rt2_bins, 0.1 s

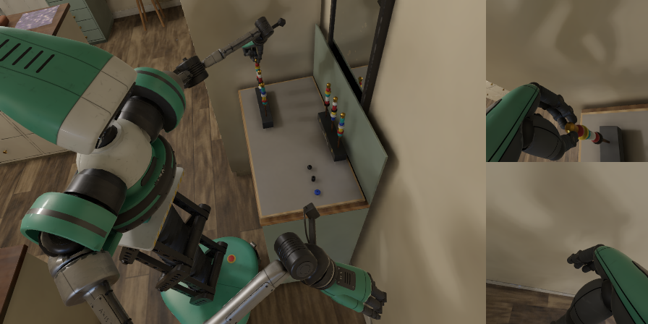R 578 -172 1158, 0 0 -100, 100 0 0, 96, tips 15 -12 123, 21 106 124, 4 106 125, -13 107 122, -28 104 102. L 172 803 1042, 0 -1 -100, 75 -66 1, 9, tips 15 -36 124, 24 -60 125, 6 -60 125, -10 -40 63, -21 -39 57. Base. Camera 505 -377 1865, -25 57 -78, 96 22 -14

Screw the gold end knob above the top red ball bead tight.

0 128 128 128 128 128 128 0 128 128 128 128 128 128 128 128 128 128 128 128 128 128 128 128 128 128 128 128 87 255 128 128 128 128 128 128 128 128 128 128 128 127 128 128 128 128 128 128
